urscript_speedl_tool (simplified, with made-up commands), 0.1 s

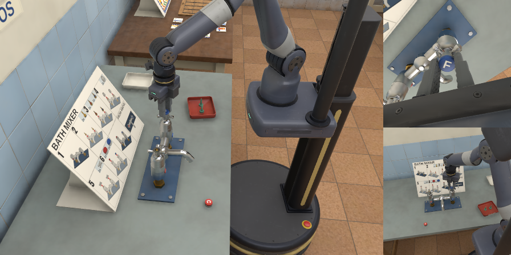R -73 723 901, 0 100 0, 53 0 85, 24. Base. Camera 1732, 1 66 75, 100 -2 0

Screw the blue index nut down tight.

speedl(in_tool([-0.009, -0.002, 0.001, 0.00, 0.00, 2.15]), a=5)
rq_move(255)
set_base([0.000, 0.000, 0.00])
